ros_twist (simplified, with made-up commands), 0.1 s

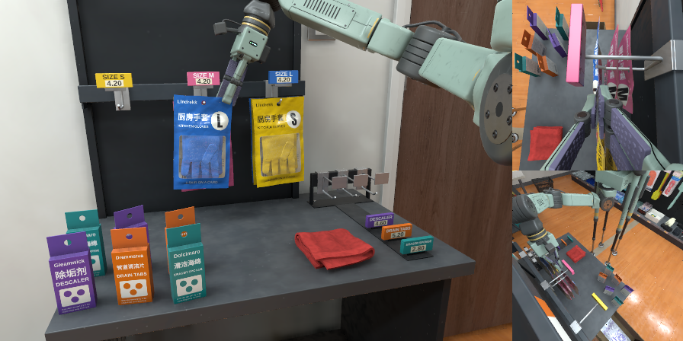R 809 117 1013, 7 42 -91, 98 -17 -1, 1. Base. Camera 48 404 1056, 88 -41 -26, -43 -90 -2

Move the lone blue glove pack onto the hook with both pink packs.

twist: {linear: {x: 0.021, y: -0.005, z: -0.013}, angular: {x: 0.00, y: -0.04, z: -0.02}}
gripper: {position: 0.000}
cmd_vel: {linear: {x: 0.000, y: 0.000}, angular: {z: 0.00}}
